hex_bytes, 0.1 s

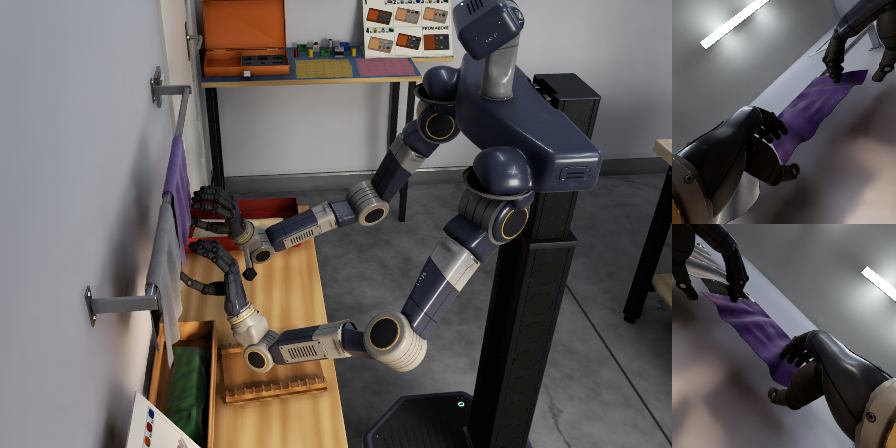R -308 798 1282, -88 -38 -28, 46 -82 -33, 50, tips 15 14 124, 21 79 126, 4 79 125, -13 80 121, -28 82 109. L -282 799 1095, -92 -38 8, -38 82 -42, 50, tips 15 -15 124, 21 -79 125, 4 -79 125, -12 -79 122, -28 -82 109. Base. Camera 1057, 1 54 84, 100 -1 0

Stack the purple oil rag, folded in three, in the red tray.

7FF7EE83B8008008007B08008008008008008008008008008008008008008008007FE80D8398008008007B7800800800800800800800800800800800800800800800800800800
